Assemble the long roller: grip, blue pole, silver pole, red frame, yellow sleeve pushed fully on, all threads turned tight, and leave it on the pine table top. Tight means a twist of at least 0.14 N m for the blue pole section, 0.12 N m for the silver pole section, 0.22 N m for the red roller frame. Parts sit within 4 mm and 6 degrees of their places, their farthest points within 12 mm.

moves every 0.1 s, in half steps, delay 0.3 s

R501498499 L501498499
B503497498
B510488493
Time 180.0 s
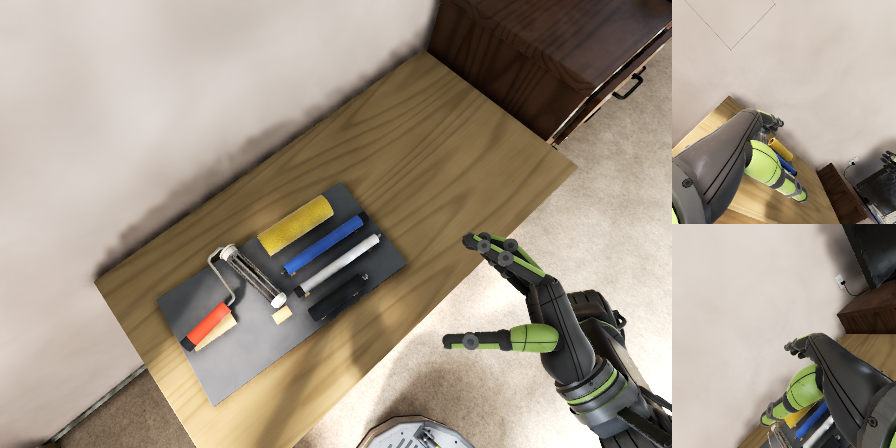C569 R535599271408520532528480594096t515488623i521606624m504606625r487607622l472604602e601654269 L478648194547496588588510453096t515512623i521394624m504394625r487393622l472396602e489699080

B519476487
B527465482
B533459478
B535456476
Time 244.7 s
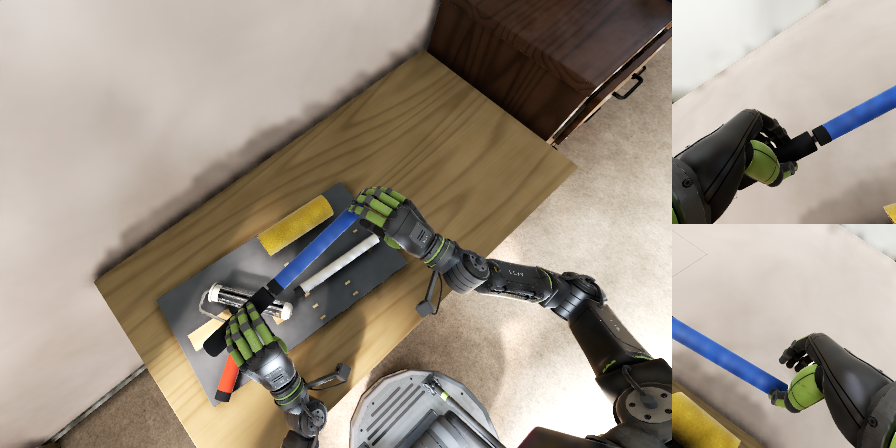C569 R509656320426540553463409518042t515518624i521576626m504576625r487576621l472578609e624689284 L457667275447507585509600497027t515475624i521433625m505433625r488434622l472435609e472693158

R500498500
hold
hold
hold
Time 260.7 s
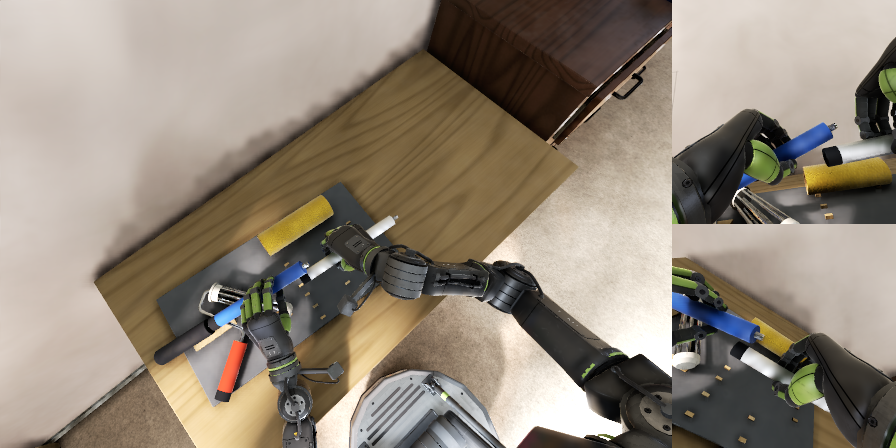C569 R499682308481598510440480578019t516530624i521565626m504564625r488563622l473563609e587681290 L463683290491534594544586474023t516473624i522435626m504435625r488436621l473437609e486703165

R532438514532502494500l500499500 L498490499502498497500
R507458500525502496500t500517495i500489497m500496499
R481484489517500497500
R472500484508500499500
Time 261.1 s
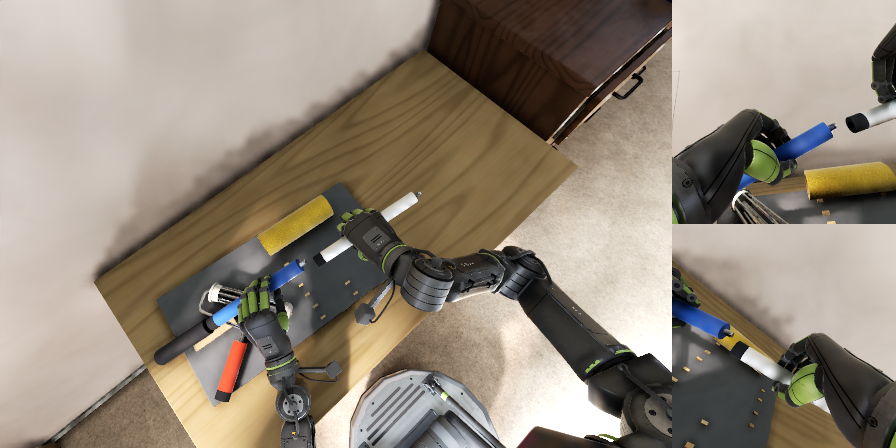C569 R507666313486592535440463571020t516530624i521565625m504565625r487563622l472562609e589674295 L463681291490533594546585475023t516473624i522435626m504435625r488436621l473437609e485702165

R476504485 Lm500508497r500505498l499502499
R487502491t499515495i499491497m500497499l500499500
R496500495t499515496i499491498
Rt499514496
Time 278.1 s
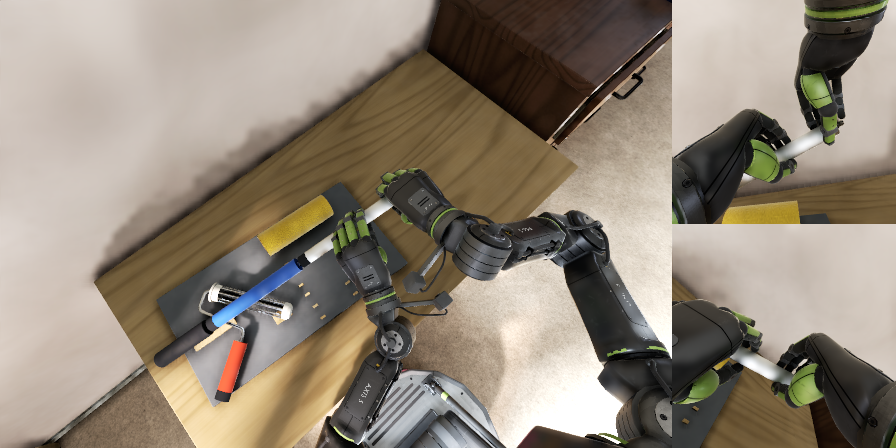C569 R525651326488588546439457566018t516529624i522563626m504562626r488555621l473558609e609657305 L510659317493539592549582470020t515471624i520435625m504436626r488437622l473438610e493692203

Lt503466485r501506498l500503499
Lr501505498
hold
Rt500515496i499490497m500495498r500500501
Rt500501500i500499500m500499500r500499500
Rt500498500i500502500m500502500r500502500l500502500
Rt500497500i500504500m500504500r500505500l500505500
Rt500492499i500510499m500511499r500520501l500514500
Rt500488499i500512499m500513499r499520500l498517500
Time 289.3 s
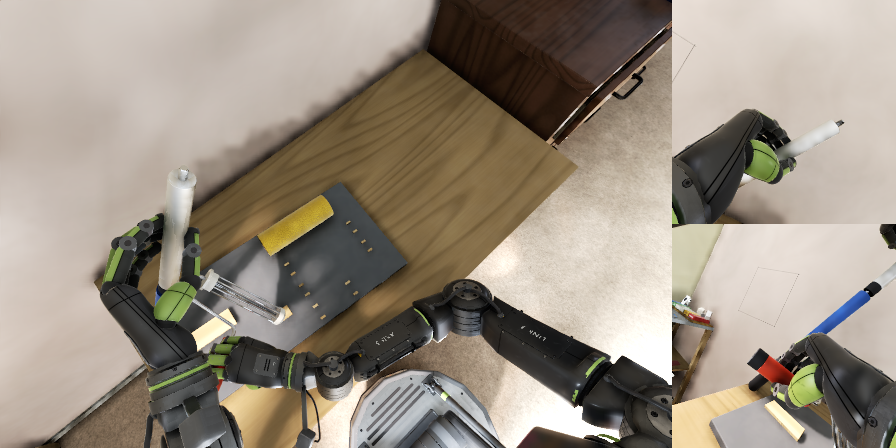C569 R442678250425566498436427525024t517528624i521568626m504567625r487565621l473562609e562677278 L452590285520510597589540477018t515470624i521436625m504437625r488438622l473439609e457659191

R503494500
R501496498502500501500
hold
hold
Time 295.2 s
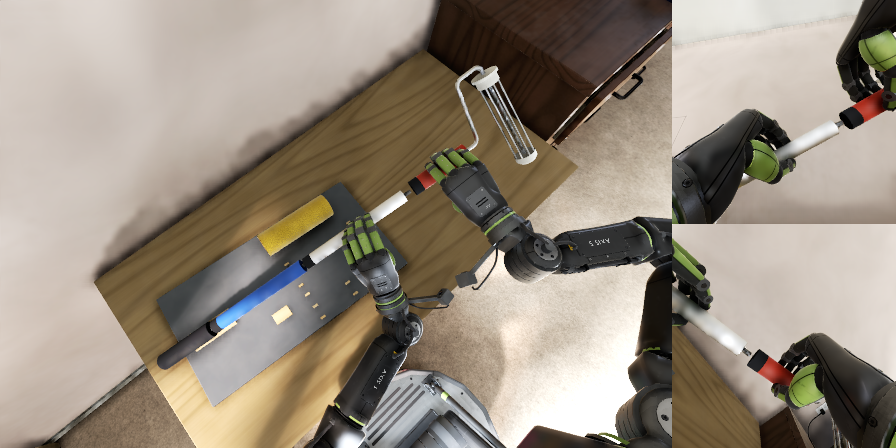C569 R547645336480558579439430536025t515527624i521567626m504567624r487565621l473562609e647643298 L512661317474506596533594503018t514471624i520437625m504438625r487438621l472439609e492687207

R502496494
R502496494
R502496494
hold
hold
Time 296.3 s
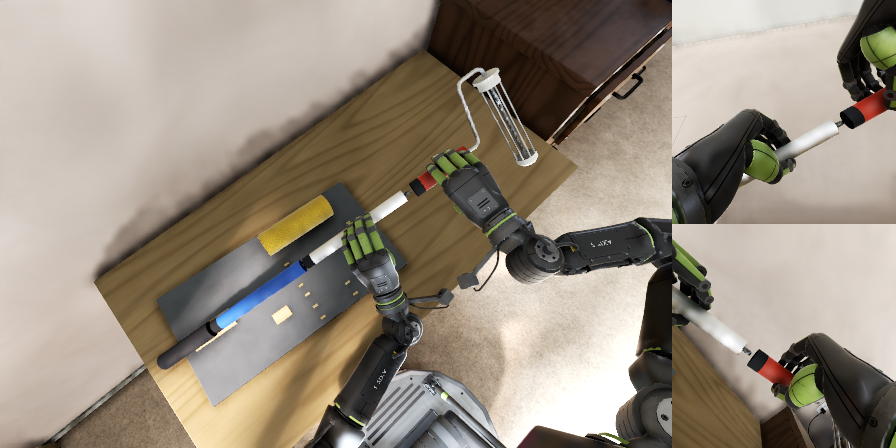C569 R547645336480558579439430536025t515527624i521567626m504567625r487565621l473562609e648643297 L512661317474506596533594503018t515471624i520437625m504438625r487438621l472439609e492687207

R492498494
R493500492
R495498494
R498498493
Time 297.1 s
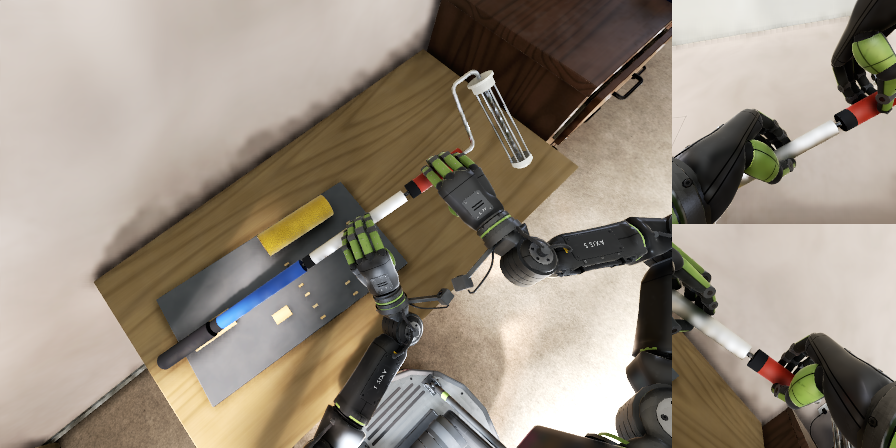C569 R545646335480558578439429537025t515527624i521567626m504567624r487565621l473562609e645644299 L512661317474506596533594503018t515471624i520437625m504438625r487438621l472439609e492687207

R493500492
R493500492
R492498494500500497500
R491496496490504493500 Lr501505498l501501500
R491494496479510487500
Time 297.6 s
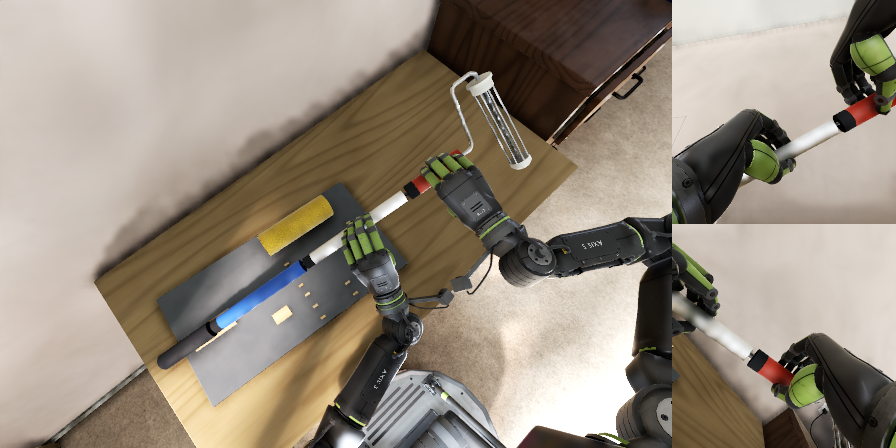C569 R544646334480558579439429537025t515527624i521567626m504567624r487565621l473562609e644645299 L512661317474506596533594503018t515471624i520437625m504438625r487438621l472439609e492687207

R492494497473512483500e457482521
R492492497471512482500
R494492498471512482500
R494494498471510482500 L502496497
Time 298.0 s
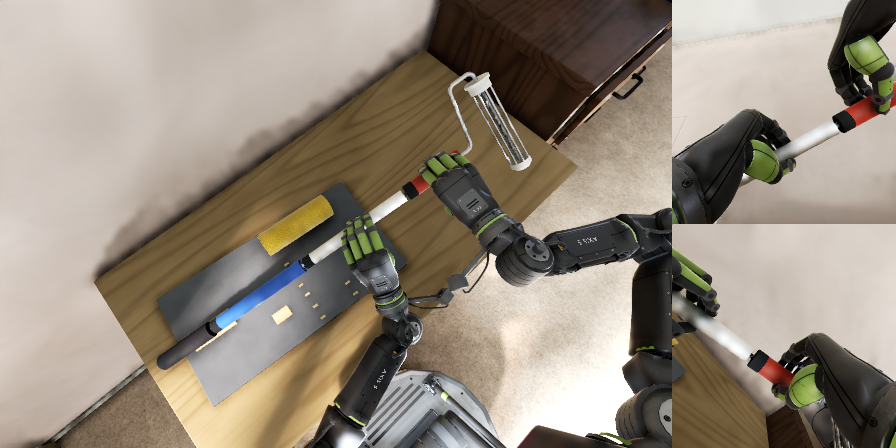C569 R544646335486565574439435545025t514527624i520567626m504567624r487565621l473562609e640645301 L512661318474506596533594503018t514471624i520437625m504438625r488438621l472439609e492687207

R494494501473510483500
R494494501473512483500
R496494499473512483500
R496494499476508485500
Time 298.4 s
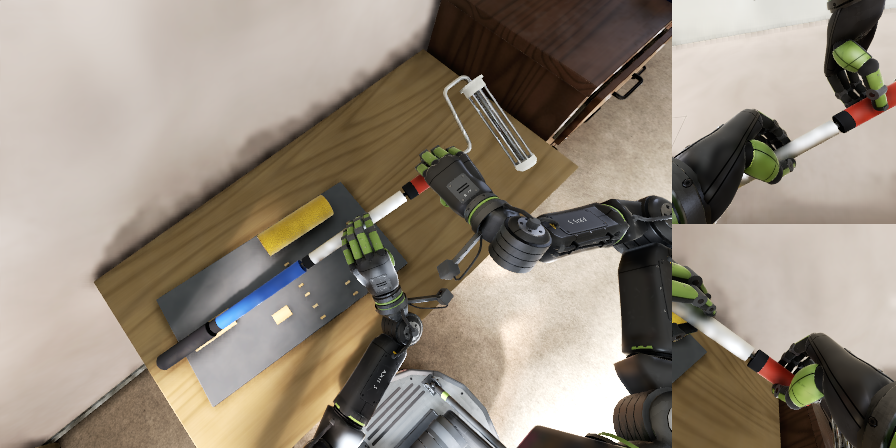C569 R543646335501581559437455563025t514527624i520567626m504567624r487565621l473562609e630641305 L512661318474506596533594503018t514471624i520437625m504438625r488438621l472439609e492687207

R497494498485504489500
R498496496494502495500
hold
R501496496500500497500
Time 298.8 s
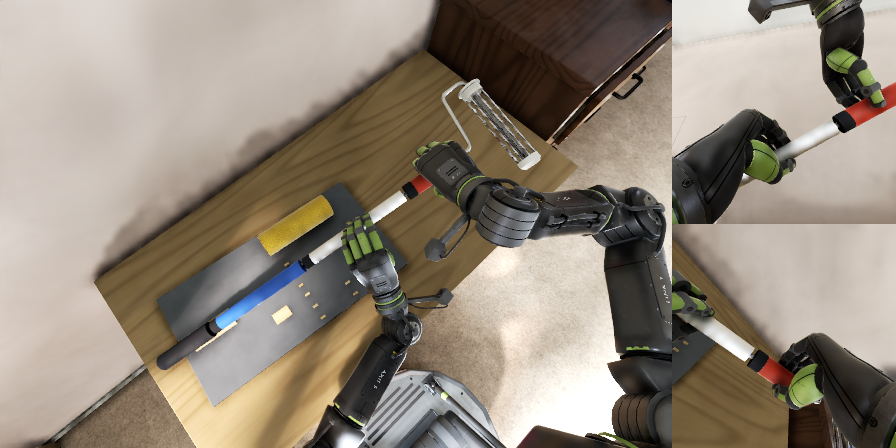C569 R543646335514589542439474575025t514527624i520567626m504567624r487565621l473562609e620637308 L512661318474506596533594503018t514471624i520437625m504438625r488438621l472439609e492687207

Rt499538484
R498496496 Lt503464484m500510495r500504499
Lt502472490i500513496m500508497r500503499
Lt500490498i500504499m500503499r500501500
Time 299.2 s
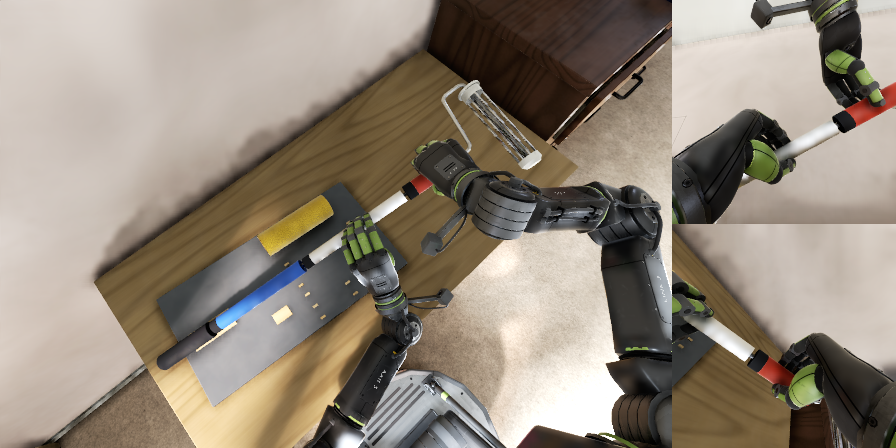C569 R543646335518591537440480577025t514527624i520567626m504567624r487565621l473562609e618637308 L512661317474506596533594503018t515471624i520437625m504438625r488438621l472439609e492687207

Lt500501500i500499500m501499500r500499500l500499500
Lt500503500i500497500m501497500r500497500l500496500
Lt500504499i500495500m500495500r500495500l499494500
Lt501515499i500483500m500484500r500485500l500485501
Li500487501m500486500r500485500l501485500
Lt501508500l501487499
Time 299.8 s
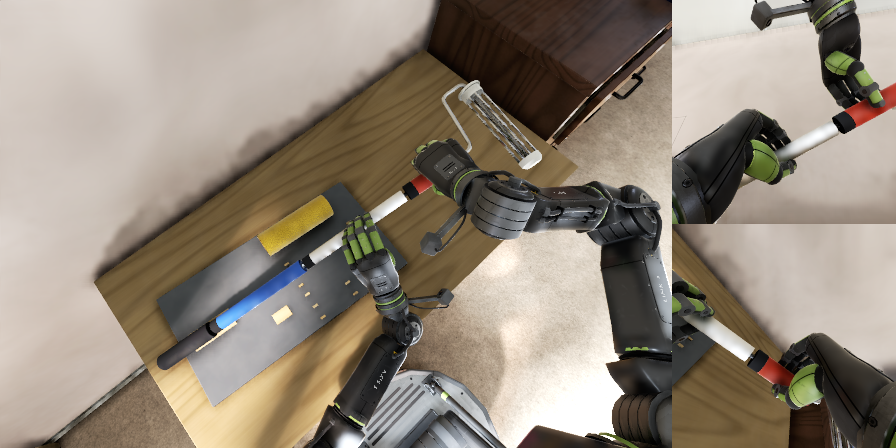C569 R543646335518591537440480577025t514527624i520567626m504567624r487565621l473562609e618637308 L512661317474506596533594503023t514474624i520435625m504436625r487437621l472437609e492687207

hold
Lt500499501
hold
hold
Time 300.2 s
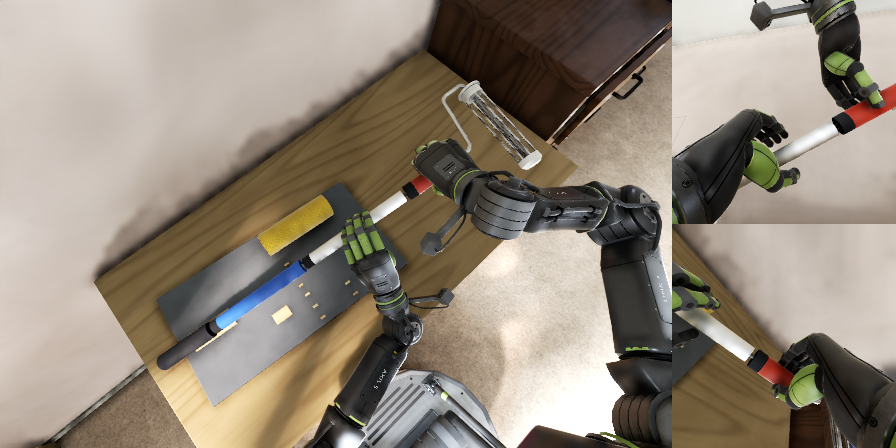C569 R543646335518591537440480577025t514527624i520567626m504567624r487565621l473562609e618637308 L512661318474505596533594504051t515487624i520421626m504421625r487421622l473421610e492687207

Rt500538483
hold
L500498493
L505496476
L507494463498500499500
L500492466491504496500
L492488474481510491500
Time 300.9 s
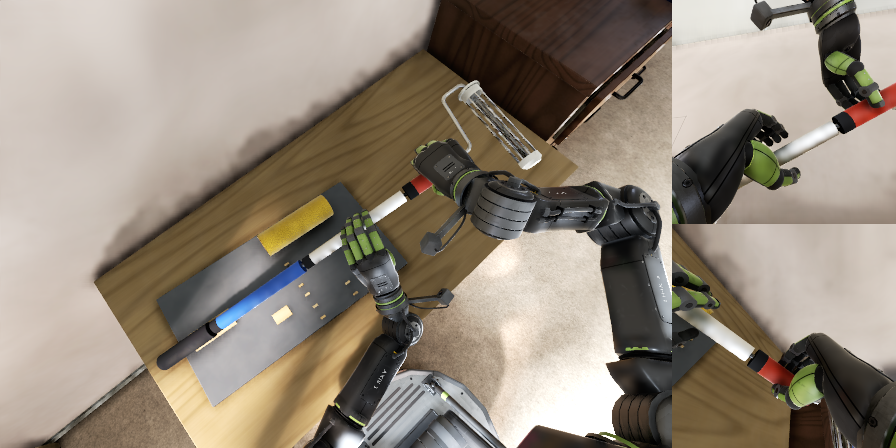C569 R543646335518591537440480577025t514527624i520567626m504567624r487565621l473562609e618637308 L512661317474506596533594503050t515486625i520421626m504421625r487420622l473418609e492687207

L485486487475514487500
L482488494472516484500e465486490
L482486497472516484500e461476496
L482486497472516484500e461470499
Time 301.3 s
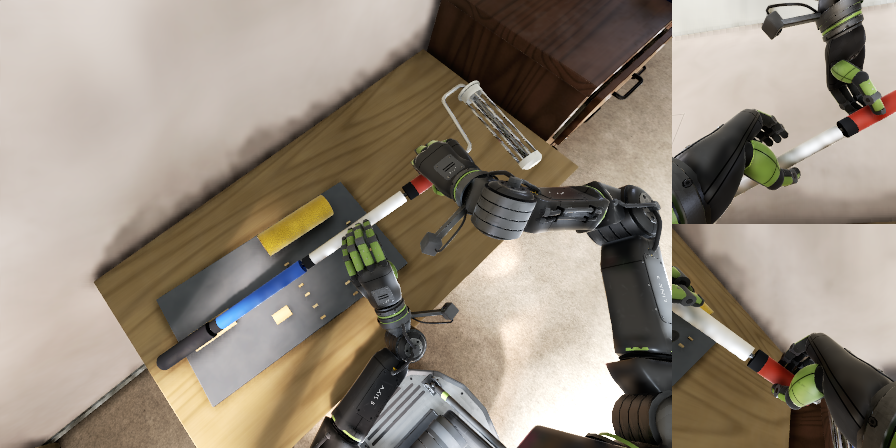C569 R543646335518591537440480577025t514527624i520567626m504567624r487565621l473562609e618637308 L513661311476512596536593498050t515486625i520421626m504421625r487420622l473418609e488690201

L482486497470516483500e460464500
L481488499470514483500e459458502
L481490499470516483500
L481490499470516483500
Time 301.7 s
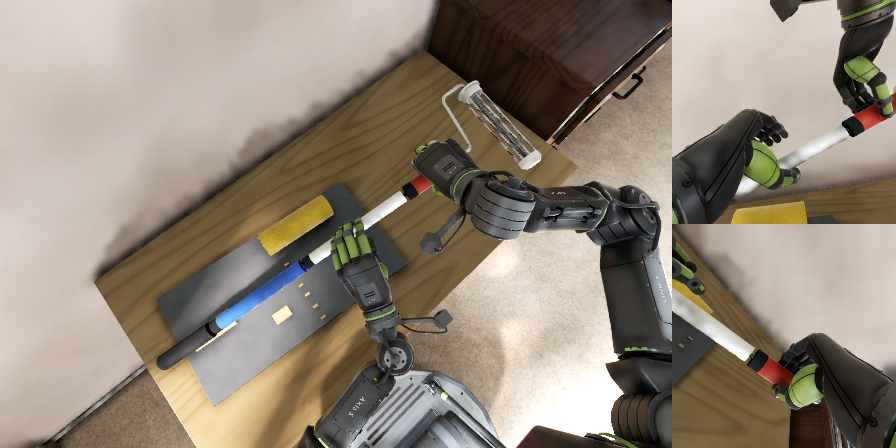C569 R543646335518591537440480577025t514527624i520567626m504567624r487565621l473562609e618637308 L510659311493537593545584470050t515486625i520421626m504421625r487420622l473418609e480685199

L481490499469516485500
L483490500471516486500
L483492500473514486500
L486492499478512486500
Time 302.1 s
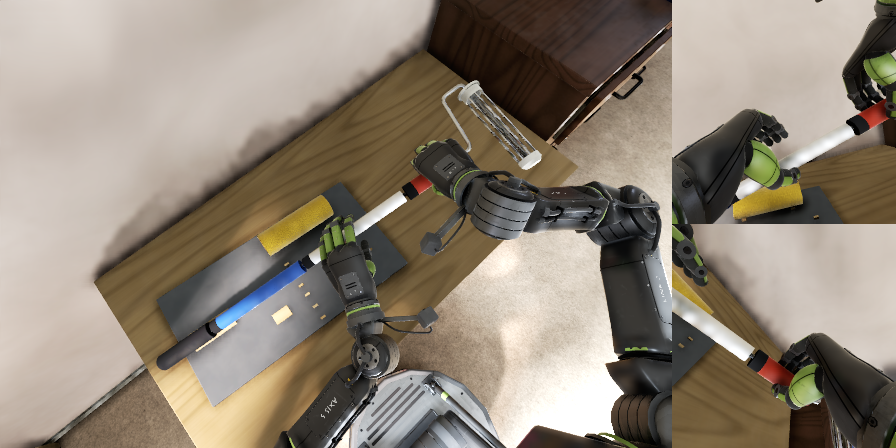C569 R543646335518591537440480577025t514527624i520567626m504567624r487565621l473562609e618637308 L506658310509556582550568447050t515486625i520421626m504421625r487420622l473418609e471675200

L488492499483510490500
L492494497486506492500
hold
L500498497498502499500
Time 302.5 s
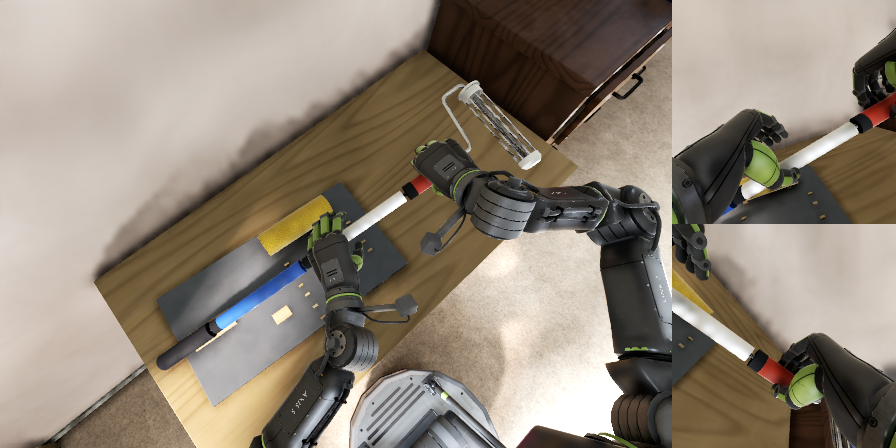C569 R543646335518591537440480577025t514527624i520567626m504567624r487565621l473562609e618637308 L503657310524570567550551430050t515486625i520421626m504421625r487420622l473418609e464664200

hold
hold
Li501500499
Rt501538484 Lt516493500i501491499m500496501r500499500
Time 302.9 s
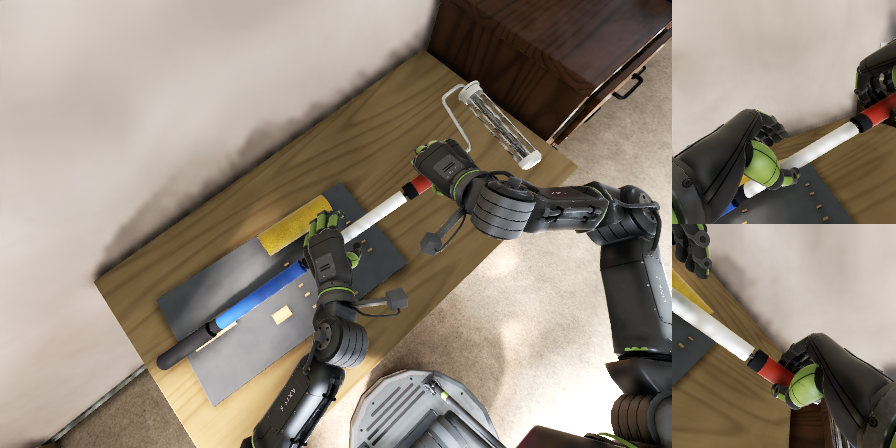C569 R543646335518591537440480577025t514527624i520567626m504567624r487565621l473562609e618637308 L502656310529573562550544425050t515486625i520421626m504421625r487420622l473418609e463661200

Lt542471493i503466494m500479502r499489501l499497500
Lt552449477i504449483m500457497r498467497l495488497
Lt535434461i504454477m500440482r496450486l491473488
Lt502437455i503475483m501455481r496452478l490469482
Lt485459471i502489491r497470481l493474481
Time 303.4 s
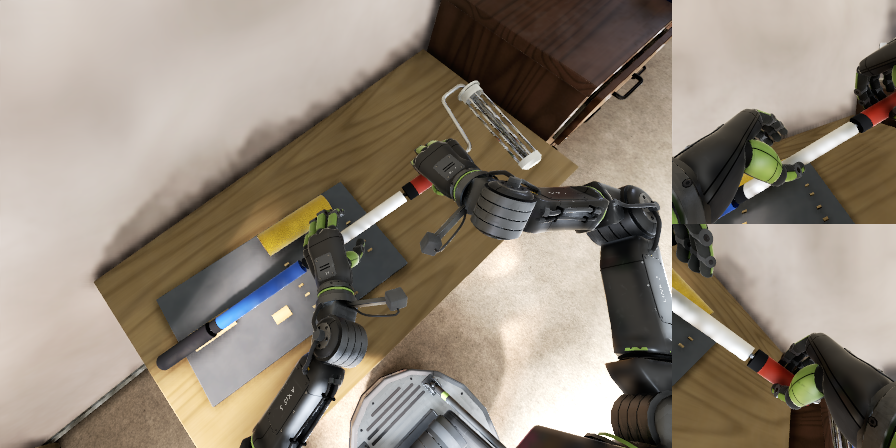C569 R543646335518591537440480577025t515527624i521567626m504567624r487565621l473562609e618637308 L502656310529573562549544425052t535478625i522407625m504413627r487417622l472417609e463661200

Lt489484489i501493493m500490490r499492493l497489491
Lt495496498i500504502m500498497r500502501
Lt501501501i498528512m500517509r501513509l501504504
Lt501503502i497549509m500545514r503532512l503518510
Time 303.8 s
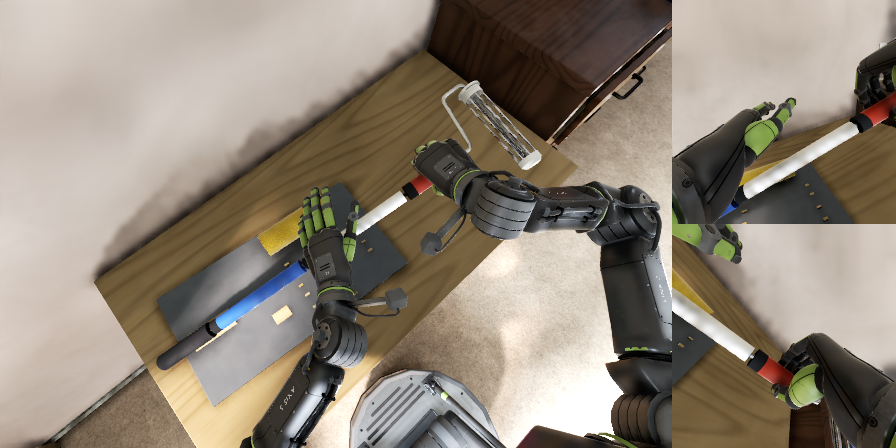C569 R543646335518591537440480577025t515527624i521567626m504567624r487565621l473562609e618637308 L502656310529573562549544425030t564402578i526362603m504354610r483360603l462384592e463661200

Lt501503503i498547499m500554504r503550505l505536508
Lt503504502i499530492m500543494r503546495l506542499
Lt504503502r501525493
Lm500508496
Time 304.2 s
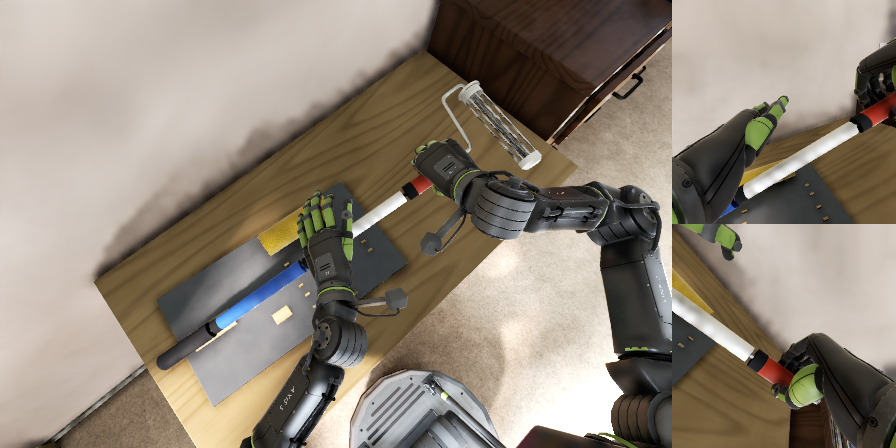C569 R543646335518591537440480577025t515527624i521567626m504567624r487565621l473562609e618637308 L502656310529573562549544425004t561400577i524389613m504372618r484375612l462387594e463661200

Lr500503498l500504497
Rt501539483i499474490 L500498497l500503498
Rt501540482i499473489 L506508505
L512522514
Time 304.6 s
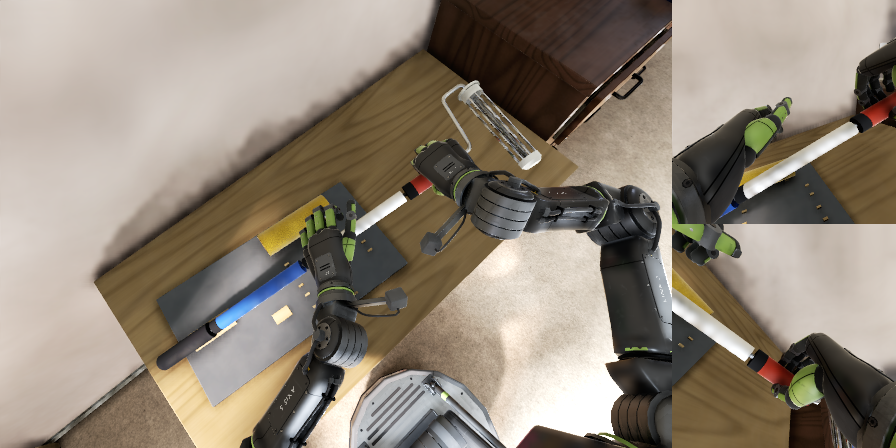C569 R543646335518591537440480577025t515527624i521567626m504567624r487565621l473562609e618637308 L503656310529573562549544425000t564404580i523419605m504415611r486419608l468429593e463661200

Ri502472489m500489496 L515530521e515508516
L516532522e517510517
L517532520500500500500
L519534519
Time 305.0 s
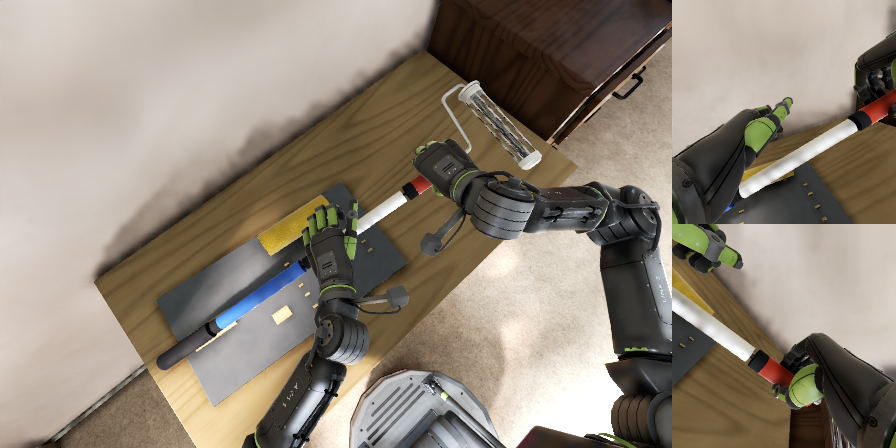C569 R543646335518591537439480577025t514527624i516567625m504566624r487565621l473562609e618637308 L504659312529573562549544425000t565404580i523419605m504416611r487421606l468431591e464662202

L521532513
L522534507
L519528501
L514518498
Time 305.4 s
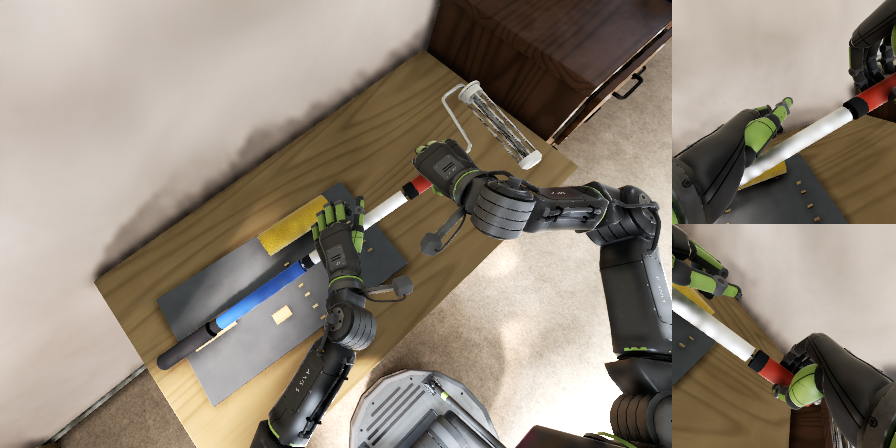C569 R543646335518591537439481577025t514527624i517567626m503566624r487565621l473562609e618637308 L507667318529573562549544425000t565404580i523419605m504416611r487421606l468431591e469665205

L506508495
hold
Lt498499500
Lt500501500i499513493m500515492r501514492l501511493
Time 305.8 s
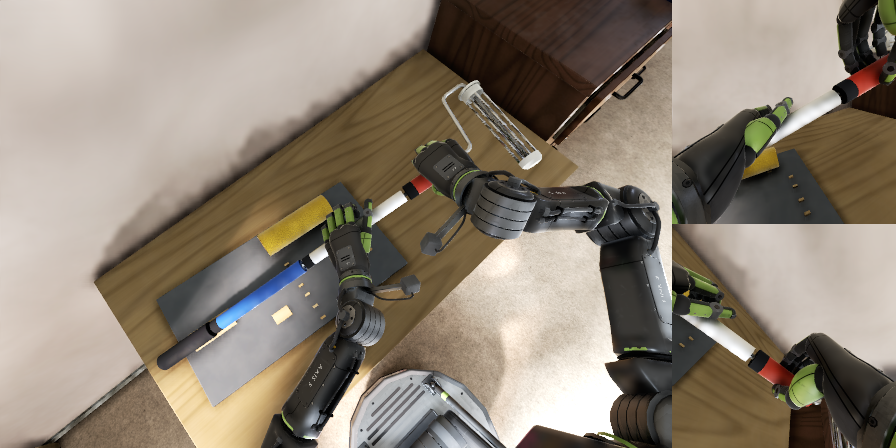C569 R543646335518591537439480577025t514527624i517567626m503566624r487565621l473562609e618637308 L512673319529573562549544425000t565404580i523419605m504416611r487421606l468431591e472670206

hold
Lt501501500i499512492m500514492r501513492l501509493
Li500510491m501511490r500510490l500498502
Li500509491m501510489r500509490l500496503
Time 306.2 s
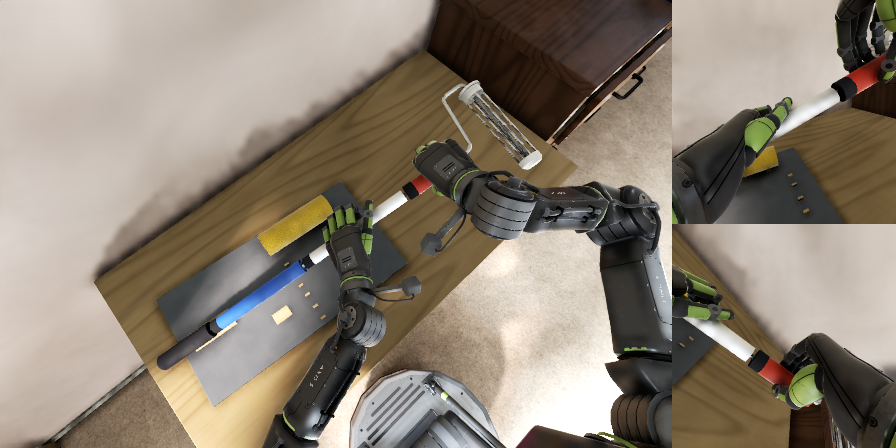C569 R543646335518591537439480577025t514527624i517566626m503566624r487565621l473562609e618637308 L512674319529573562549544425000t564403580i523423603m504420609r487425604l469435590e472670206

Li500499501m500508489r500508489
Lm500507489r500506489
Lm500507488r501506489
Li500501499m500500499r500504494l500502498
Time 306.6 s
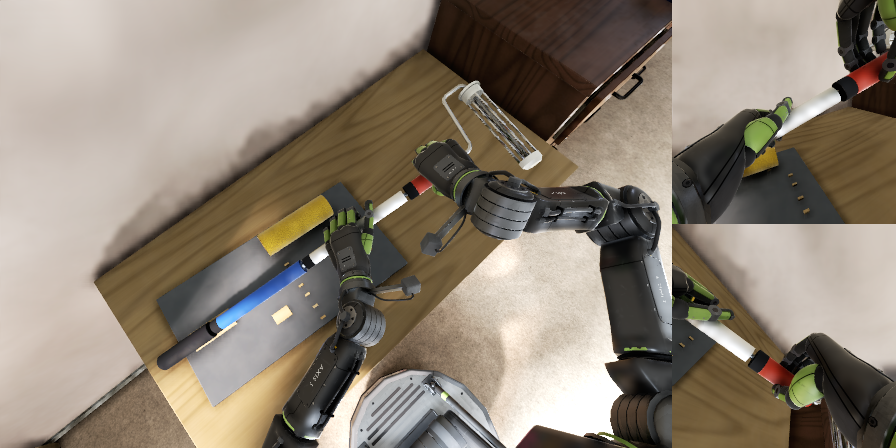C569 R543646335518591537439481577024t514527624i517566626m503566624r487565621l473562609e618637308 L512674319529573561549544425000t565404579i522437593m505438595r487442591l469439587e472670206

Lm500501499r500500499
Li500503497m500501498r500501499l500503498
Li500504497r500501498l500503498
L500496497i500504496m500502496r500501497l501503497
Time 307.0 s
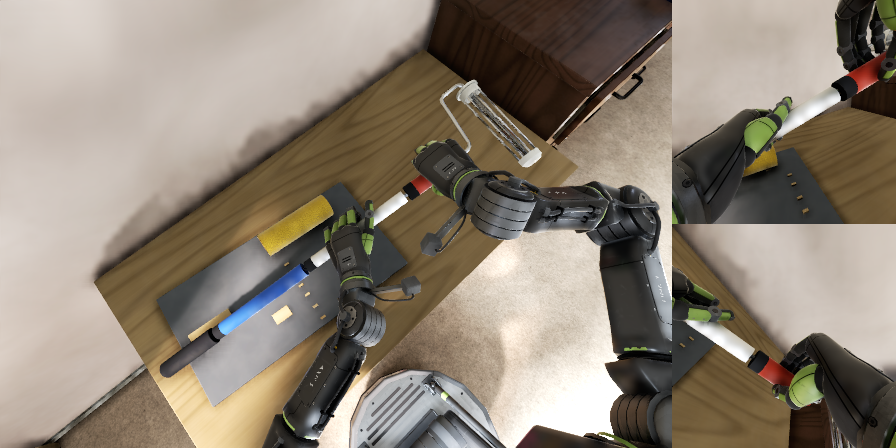C569 R543646335518591537439481577025t513527624i517566626m503566624r487565621l473562609e618637308 L512674319530573562549544425000t565404579i522435596m505446586r488450579l469439587e472671206

Li500504495m500502496r500501497l501503497
Li500504495m500502496r500501497l501503497
Lm500502496r500501497l500502498
Li500503497m500502496r500501497
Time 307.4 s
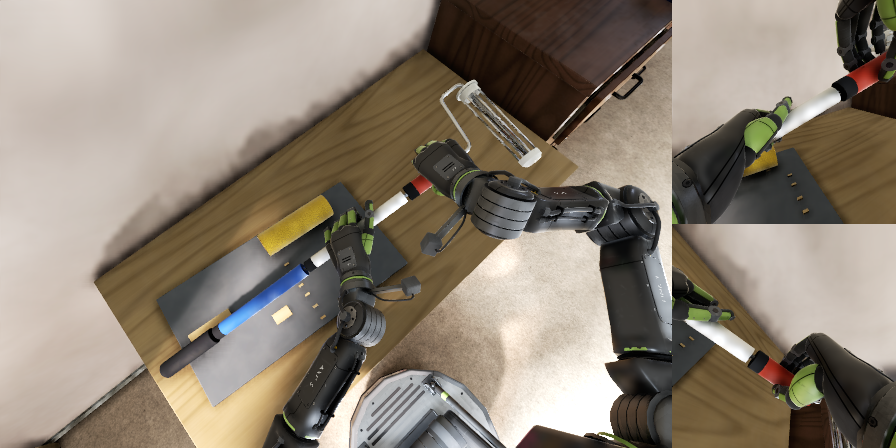C569 R543646335518591537439481577025t513527624i517566626m503566624r487565621l473562609e618637308 L512674319530573562549544425000t565404579i522439592m505446586r488450580l470443584e472671206

L499496502i500503497m500502496r500501497l500501499
L498496506i500503496m500502496r500501497l500501499
R500496497498500499500 L496498505505498504500i500503496m500502496r500501497l500501499
R500496497497502498500 L498496503511496508500m500502496r500501497l500501499
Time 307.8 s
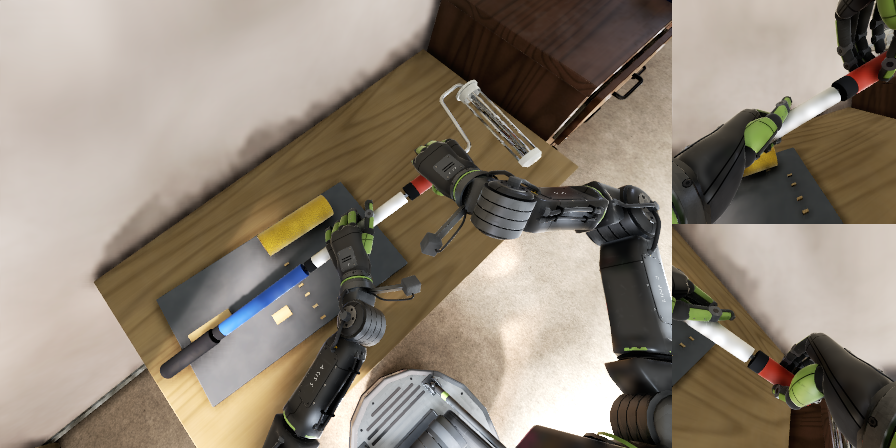C569 R543646335518591537439481577025t513527624i517566626m503566624r487565621l473562609e618637308 L512674319530573562549544425000t564404578i522442590m505449584r488452578l470445581e473671206

R500496497495504496500 L496494502517494510500i500503496m500501496r500501497l500501499
R498496496494504495500e492490501 L496494502522492511500m500501496r500501497l500501499e518526496
R500496497492504494500 L495494504525488513500i500503496m500501496r500501497l500501499
R498496499490504493500 L495492504527488514500m500501496r500501497l500501499
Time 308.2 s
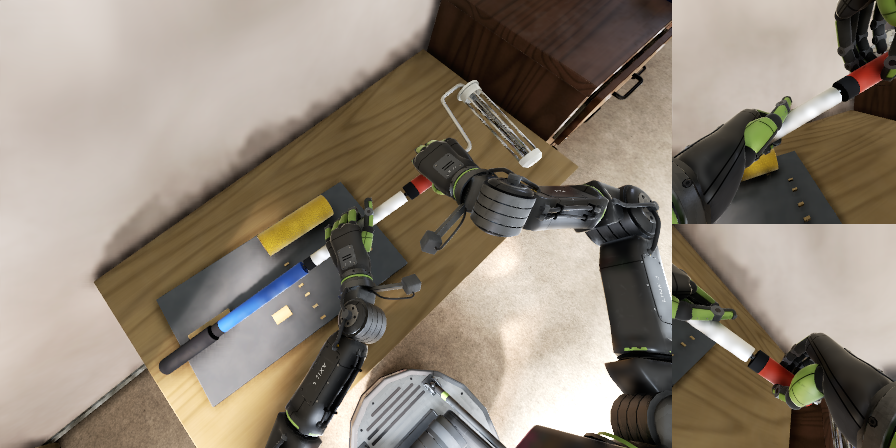C569 R543646335519592535439482578024t513527624i517566626m503566624r487565621l473562609e618637308 L511674321527571565549548428000t564403578i522445588m505451582r488454576l470446579e474672206

R498496499490504493500 L495492504528488516500i500502496m500501495r500501496l500501499
R498496499491506496500 L495492504528488516500i500502496m500501495l500501498
R498496499491504496500 L496492502525490513500i500502496m500501495r500500496
R500494497494504495500e493486500 L496492502522490511500i500502496m500501495r500500496e528522498
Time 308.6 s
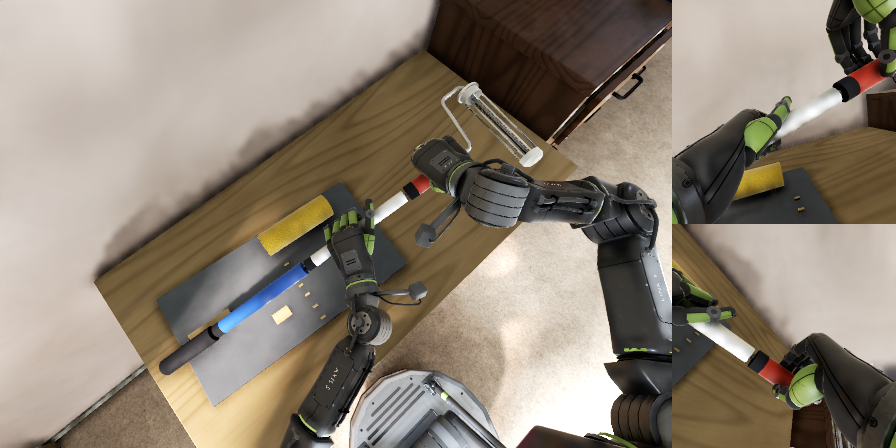C569 R543646335523593529441490580025t513527624i517566626m503566624r487565621l473562609e615635308 L510673323515560579549565441000t564403578i522447587m505454580r488457575l470448578e479680205

R500494497496504495500 L497492500519492509500i500502496r500500496l500501498e523516499
R500496497497502498500t504541482m501490496r500496499e500488500 L498494499512496507500i500502496m500501495r500500496
R500496497498500499500e503490500 Li500502496r500500496
Li500502496m500501495r500500496l501501498
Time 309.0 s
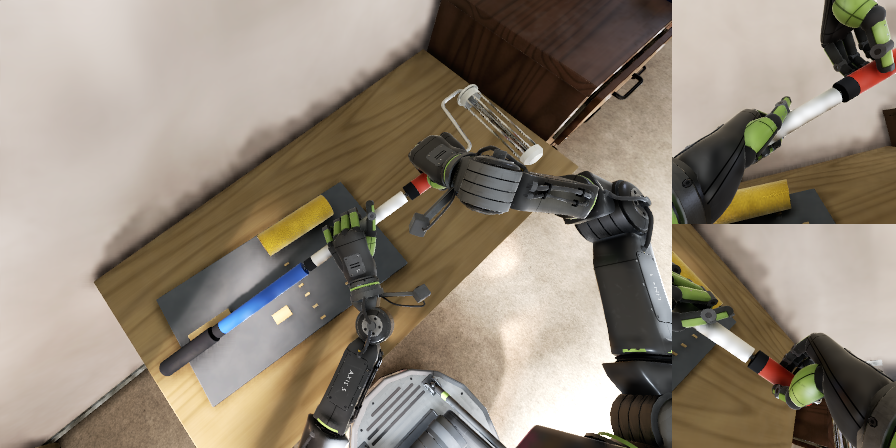C569 R543646335527594521444498583025t513527624i517566626m503566624r487565621l473562609e612633309 L508672325502546589545579459000t564403578i522450586m505456578r489459572l470449576e487687204

Li500502496m500500495
L499496494503500500500i500502496m500500495r500500496
Li500502496m500500495l500501498
hold
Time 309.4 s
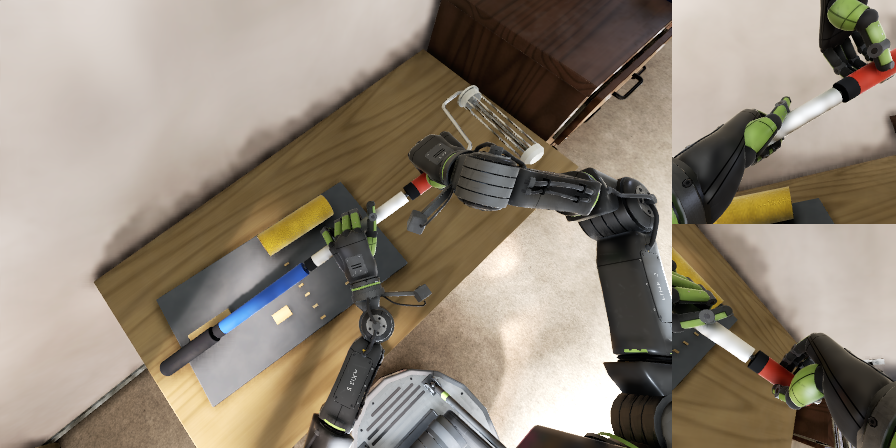C569 R543646335529594519444500583025t513527624i517566626m503566624r487565621l473562609e612631309 L508671325499541591543582464000t563403578i522452585m505458577r489460571l470450574e489689203

Li500502495m500500495r499500496
R498494496 L498498493m500500495l500501498 B500499500
R495494494 L496498492r500500496 B500498500
R493494492 L494498491i500502495m500500495r500500496 B500496500
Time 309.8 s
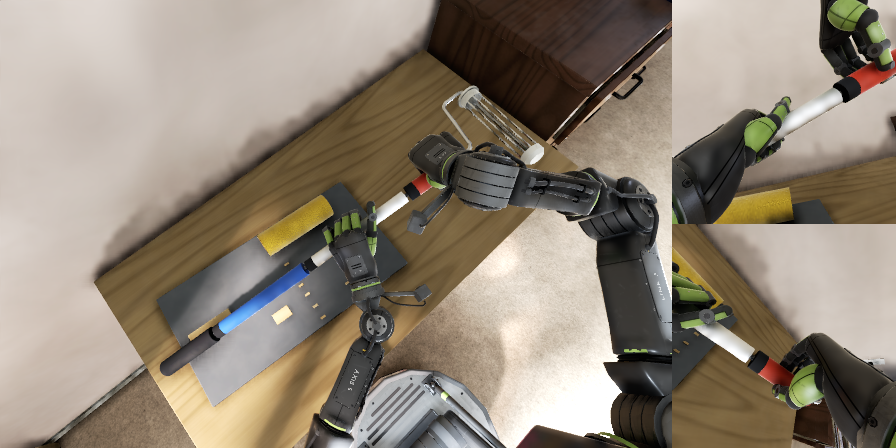C569 R543646335529594519444500583025t513527624i517566626m503566624r487565621l473562609e612631309 L508671325498540591543583464000t563403578i522453584m505459576r489461570l471451572e489689203

R490496490 L492498487m500500495r500500496 B500495500
R488496489 L489498485m500500495r500500496l500501498 B500493500
R485494487 L487498483i500502495m500500495r500499496 B500492500
R483494485 L486498482m500500495r500499496 B500490500
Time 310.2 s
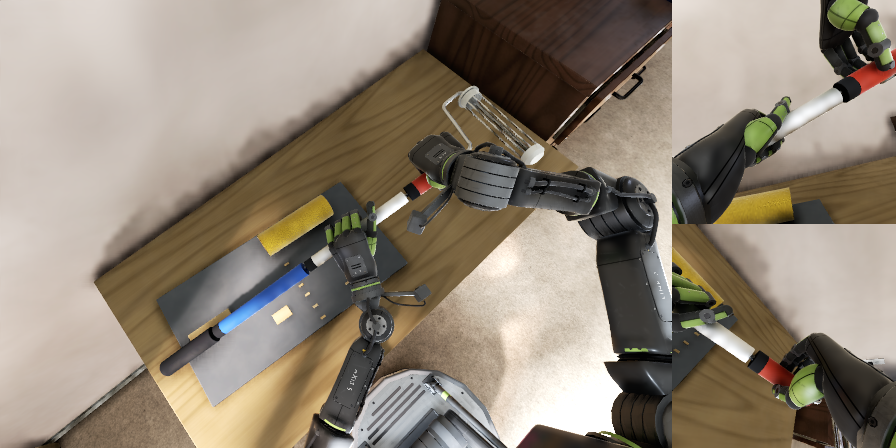C569 R543646335529594519444500583025t513527624i517566626m503566624r487565621l473562609e612631309 L507671325498540591543583464000t563403578i522454583m505460575r489462569l471452571e489689203

R482494484 L484498481m500500495r500499496 B500489500
R481494481 L483498480i500501495m500500495 B500488500
R480494480 L482498477i500501495m500500494r499499496 B500487500
R478494479 L481498476i500501495 B500486500
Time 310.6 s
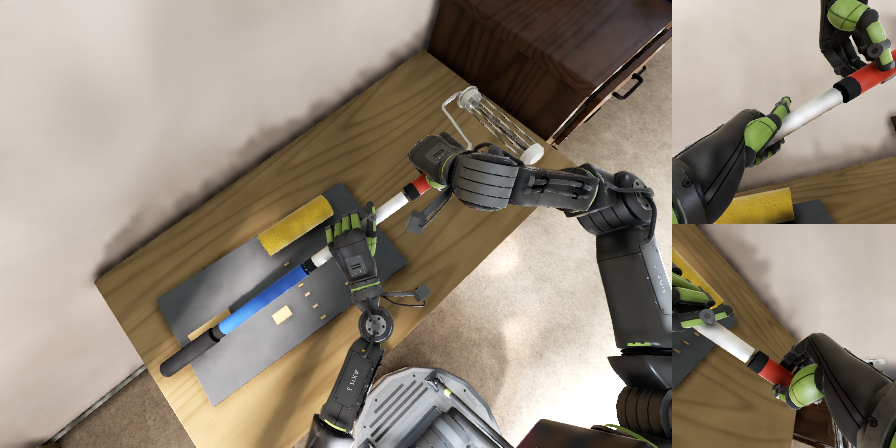C569 R543646335529594519444500583025t513526624i517566626m503566624r487565621l473562609e612631312 L507671325498541591543583464000t563403578i522456582m505461574r489463568l471453570e490689203

R477494478 L479498475i500501495r500499496l500501498 B500486500
R475494477 L476498475i500501495m500499494 B500485500
R473494476 L476498475i500501495r500499496e479498477 B500484500
R475496477 L474500474i500501495m500499495 B500484501
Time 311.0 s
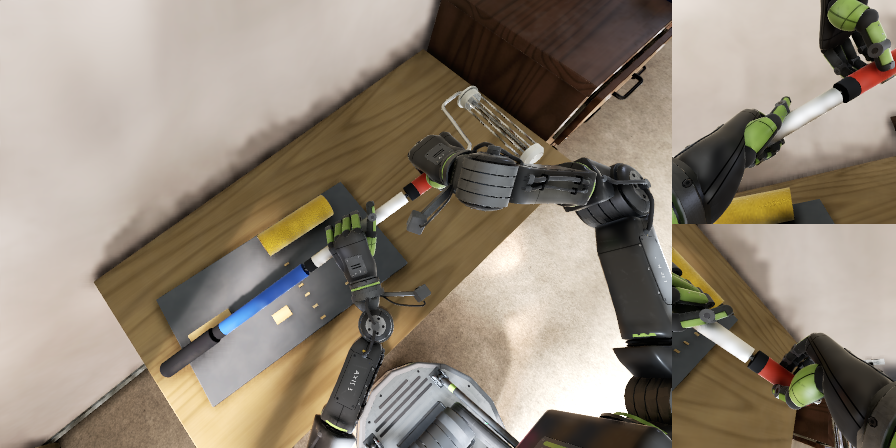C569 R543646335529594519444500583025t513526624i517566626m503566624r487565621l473562609e612631315 L507671325498541591543583464000t563403578i521458580m505463571r488464568l471453570e491690203

R475496477t505541481r500496499 L476498475i500501495m500499495r500499496 B500484500
R473494475 L475498474 B500484500
R473494475 L476498472501500498500i501501496m500499495r500499495 B500484500
R475494477 L477498473i501501496m500499495 B500484500
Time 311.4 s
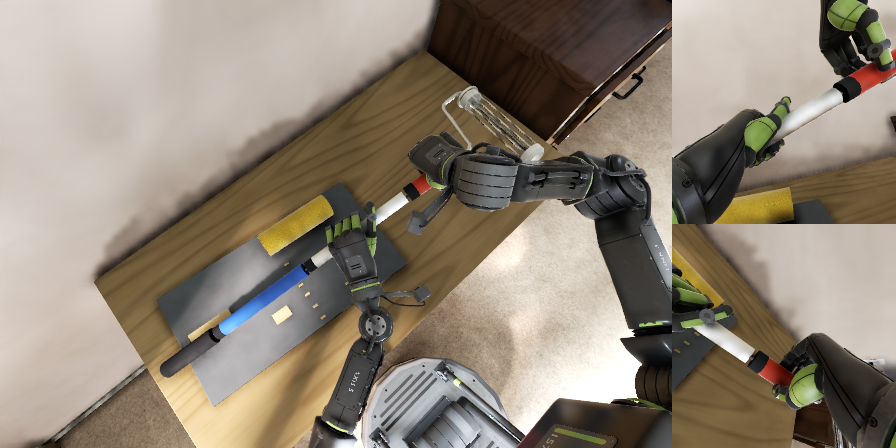C569 R543646335529594519444500583025t513526624i517566626m503566624r487565621l473562609e611630319 L507671325498541591543583464000t563403578i521459578m505464569r489464567l471454569e491689202

R475494477 L476498475i500501496 B500484500
R477494478e475490494 L478498476i500501496m500499495e484498478 B500485500
R478496479e478486493 L479500477i500501496m500500495r499499495e485496479 B500486500
R478494479e478490493 L481500479i500501496 B500487500
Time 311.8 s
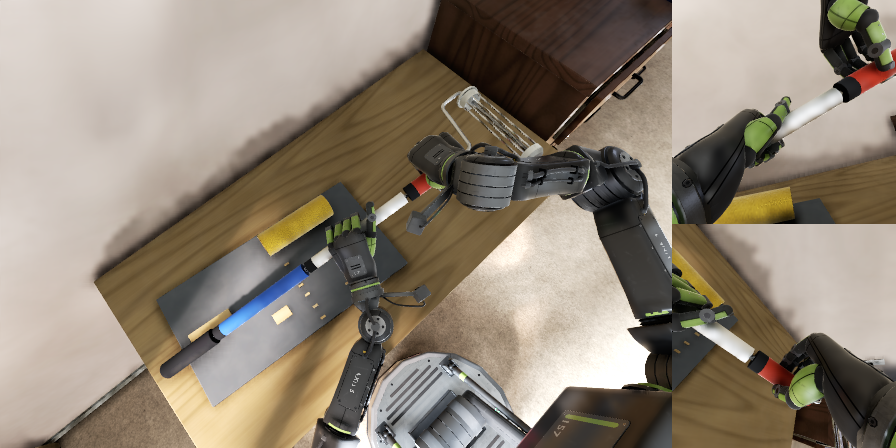C569 R543646335529594519444500583025t513526624i517566626m503566624r486565621l473562609e610630323 L507671325498541591543583464000t563403578i522461576m505465566r489464566l471454569e493689202

R480494480e482488494 L483498480i500501496m500499496 B500488500
R483494483 L484500481i500501496m500499496 B500489500
R483494485 L486500482i500501495m500499496 B500490500
R485494487 L487500483m500499496r500499495 B500491500
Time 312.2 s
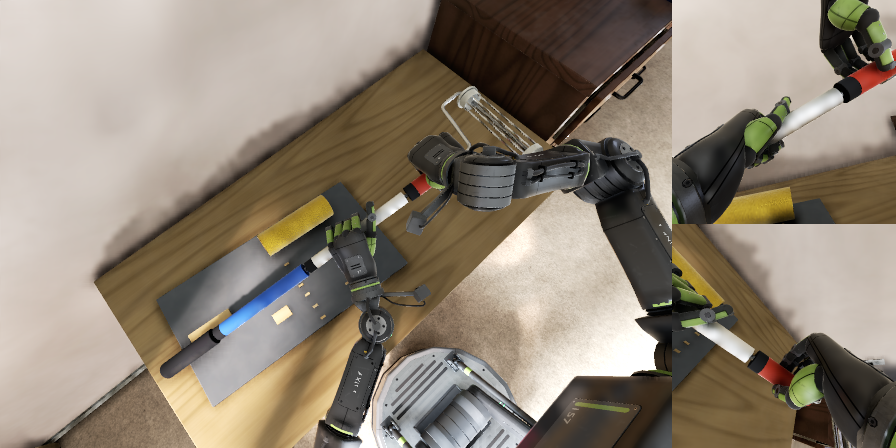C569 R543646335529594519444500583025t513526624i517566626m503566624r486565621l473562609e610628326 L507671325498541591543583464000t563403578i522462575m505466563r489465566l471454569e495688201

R487494488 L491500486m500499496 B500492500
R490494490 L494500488m500499496l500500498 B500494500
R493494492 L495500489m500499496 B500496500
R495492494e497490498 L499498492m500499496r500499495 B500497500
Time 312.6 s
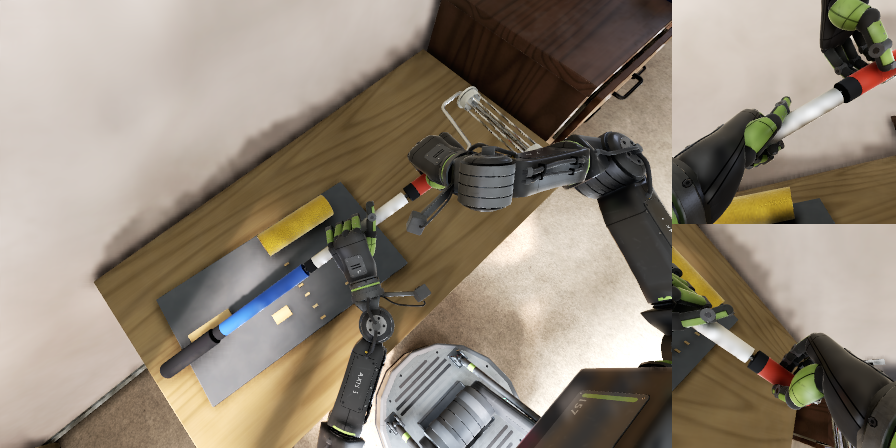C569 R543646335529594519444500583025t513526624i517566626m503566624r486565621l473562609e610627327 L507671325498541591544582464000t563403578i522463574m505466562r488465565l471454569e496688201

Ll500500498
Lm500499496
Li500501496
Lr500498495l500500498
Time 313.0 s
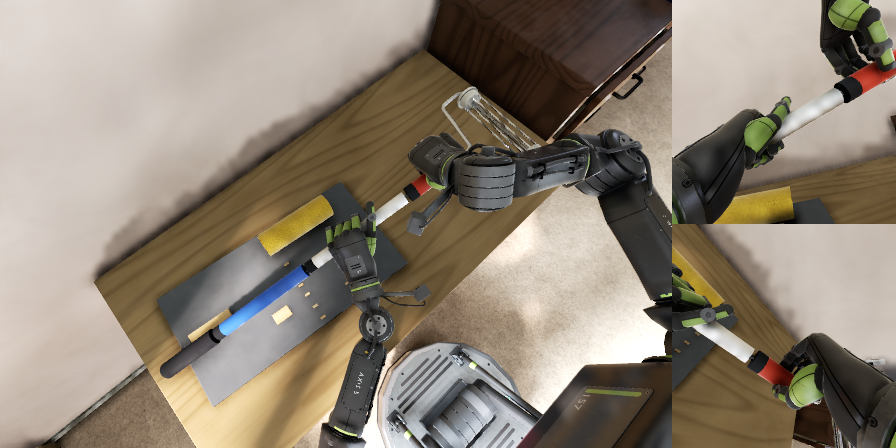C569 R543646335529594519444500583025t513526624i517566626m503566624r486565621l473562609e611626328 L507671325498541591544582464000t563403578i522463574m506467561r489466564l471455569e497687200

L502500497r500498495
Li500501495
Lr499498496
Lr499499496
Ll500500498
Lr500498496
